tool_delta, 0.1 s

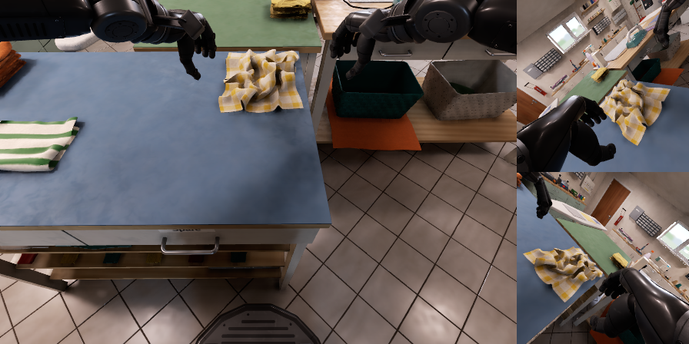R 182 292 496, -10 97 24, -36 -26 90, 46, tips 15 16 124, 21 77 125, 4 77 125, -12 78 122, -28 80 109. L -119 293 495, 10 97 24, -36 26 -90, 47, tips 15 -16 124, 21 -77 125, 4 -78 125, -13 -78 122, -27 -80 110. Base. Head 0 49. Camera 1305, 0 82 58, 100 0 0

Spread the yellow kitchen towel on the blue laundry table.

R508504514504500499501t500500500i500500500m500500500r500500500l500500500 L503502513496500501499t500500500i500500500m500500500r500499500l500499500 B500500500 E500499
